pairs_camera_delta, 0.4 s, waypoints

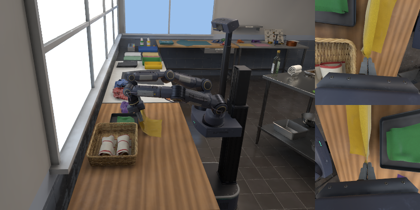R -128 -10 1974, 33 86 39, -94 33 6, 2. L -111 97 1758, 32 86 39, 94 -33 -7, 2. Base. Camera 905, 2 -92 -39

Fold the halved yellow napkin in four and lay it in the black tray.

R: position x=+10 y=+4 z=+2 rotation rx=-0.3 ry=-0.8 rz=+3.4 grip=-2 | L: position x=+6 y=+5 z=+1 rotation rx=-0.2 ry=-0.1 rz=+2.2 grip=+1
